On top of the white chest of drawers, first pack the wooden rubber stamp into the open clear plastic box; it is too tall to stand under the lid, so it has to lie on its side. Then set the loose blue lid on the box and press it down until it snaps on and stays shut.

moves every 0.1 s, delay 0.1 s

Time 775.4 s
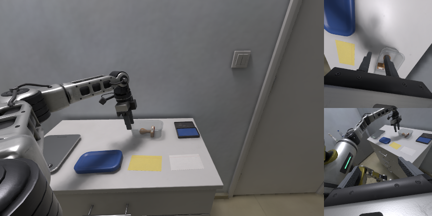C526 R556528266421546541552513585110e613562205 L463592384507600500502500600037e415540327

L472501453499498522540
L472504453499498522533
L474509456499498521500
L480514465499498517500
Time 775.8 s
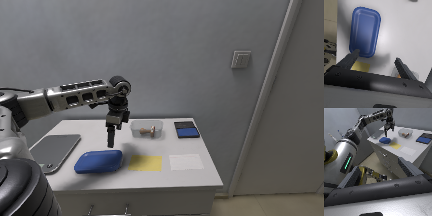C526 R556528266421546541552513585110e612562205 L451592364474597501499499600110e408540320

L486516476499499512500
L492513486499499507500
L496508493499499503500
L498504497499500502500
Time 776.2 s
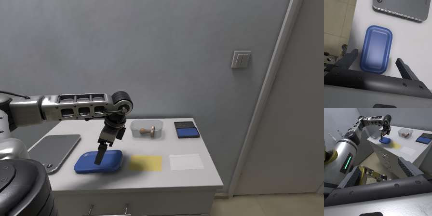C526 R556528266421546541552513585110e613562205 L444598353456590499497499600110e406540318

L499502498
hold
hold
hold
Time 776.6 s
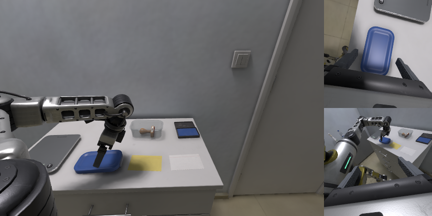C526 R556528266421546541552513585110e613562205 L443599352454589499497500600110e406540318

L497507500
L493515500
L490519500
L491519500
